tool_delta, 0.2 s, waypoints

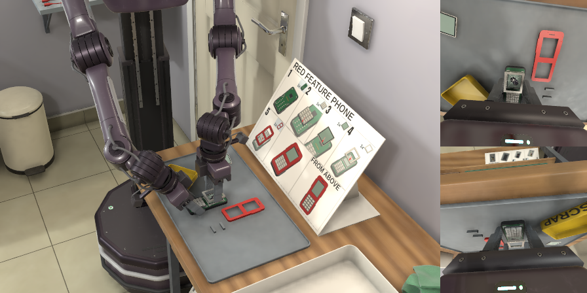R -62 1064 1118, 52 82 26, -45 0 90, 50. L -13 1044 1145, 0 100 0, 45 0 -89, 41. Camera 1083, 0 61 79, 100 0 0

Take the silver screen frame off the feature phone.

R503501507500500501490 L500501497500500500490
